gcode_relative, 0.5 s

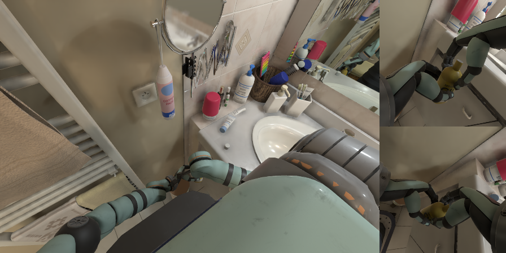R 249 -225 775, -26 4 -97, 83 -51 -24, 31, tips 13 16 105, 21 60 106, 5 59 105. L 244 -221 746, -56 -77 -29, -83 50 25, 27, tips 12 -17 104, 17 -57 105, 4 -58 106. Camera 74 -44 1457, 47 -34 -82, -56 -83 2

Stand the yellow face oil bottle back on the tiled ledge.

T1 G91 G1 X0.0 Y-0.4 Z-0.9 A0.0 B0.0 C0.0 S13.0
T1 M100 (thumb) 1.0 14.5 -4.0
T1 M100 (index) -1.5 -6.1 -1.9
T1 M100 (middle) 0.0 -5.4 -2.9
T2 G91 G1 X0.0 Y0.0 Z0.0 A0.0 B0.0 C0.0 S12.3
T2 M100 (thumb) 1.1 -0.7 0.0
T2 M100 (index) -0.2 -1.0 0.9
